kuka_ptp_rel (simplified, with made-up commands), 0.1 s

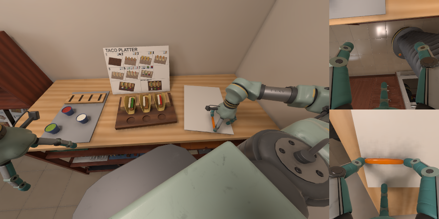R joints 92 101 -110 132 -132 95 -110, 240 -470 30, -2 -4 -100, 42 -91 2, 91, tips 0 -56 146, 48 30 146, -41 24 147. L joints 100 58 -90 128 -118 114 -57, 381 260 169, 0 0 -100, 0 -100 0, 142, tips 0 82 147, 71 -41 147, -71 -41 147. Torso joints 374. Base. Head -29 50. Camera 91 -38 554, 56 -31 -77, -48 -88 0

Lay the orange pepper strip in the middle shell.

R: PTP_REL {A1 0.34, A2 -1.25, A3 2.78, A4 0.58, A5 0.24, A6 3.80, A7 -0.81}
R: GRIP(76.0)
